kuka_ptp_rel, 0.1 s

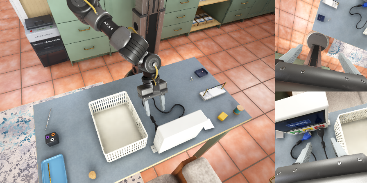R joints 35 50 -55 83 -39 -39 96, 577 -428 130, 49 -7 -87, -13 -99 0, 58. L joints 123 -5 -100 126 -60 19 -137, 316 -13 465, 0 0 -100, 0 -100 0, 110. Torso joints 911. Camera 838 -693 730, -51 33 -80, 52 85 3

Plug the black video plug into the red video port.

R: PTP_REL {A1 0.22, A2 0.98, A3 -0.40, A4 1.88, A5 -0.87, A6 -0.38, A7 1.69}
L: PTP_REL {A1 0.00, A2 -0.03, A3 0.00, A4 -0.05, A5 0.00, A6 0.02, A7 -0.01}
